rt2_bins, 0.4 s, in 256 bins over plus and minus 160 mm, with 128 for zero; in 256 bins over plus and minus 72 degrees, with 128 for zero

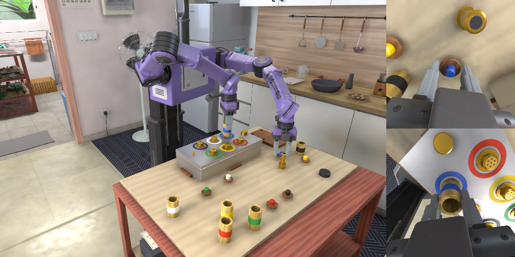R 375 -57 142, -1 1 -100, 78 -62 -1, 36. L 603 46 42, 0 0 -100, -83 -56 0, 39. Base. Camera 1010 -970 634, -62 67 -42, 74 68 -1

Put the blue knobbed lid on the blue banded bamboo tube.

0 128 128 128 128 128 128 255 128 128 128 128 128 128 254 128 128 128
